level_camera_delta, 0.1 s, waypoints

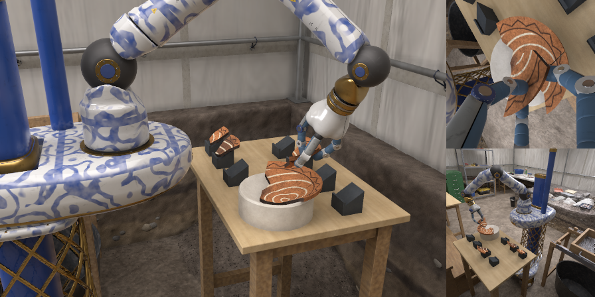R 174 369 891, -35 83 43, 52 55 -66, 31, tips 0 2 141, 29 19 147, -29 19 146. Base. Camera 529, 0 37 93, 100 1 0

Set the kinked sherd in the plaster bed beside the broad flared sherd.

R460520440514554506499t500505497i499497500m501497500 B500500500
